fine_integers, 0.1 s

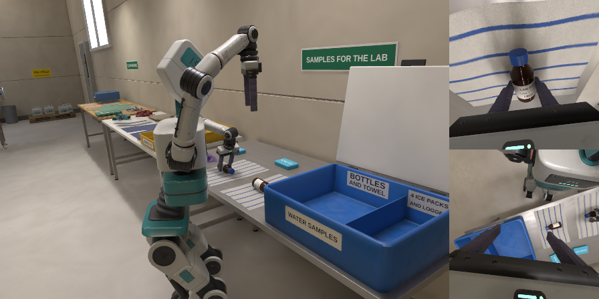R 332 -170 492, 0 0 -100, 0 100 0, 128. L 246 448 27, -18 39 -91, -90 -43 0, 55. Base. Camera 146 -1412 687, 6 96 -28, 99 -8 -7
33207,-16964,49214,13,31406,22,12800,24648,44798,2732,-24121,15268,5335,5502,0,0,0

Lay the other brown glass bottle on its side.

33218,-16933,49214,13,31408,15,12800,24649,44798,2532,-24122,15268,5335,7202,0,-4,-1
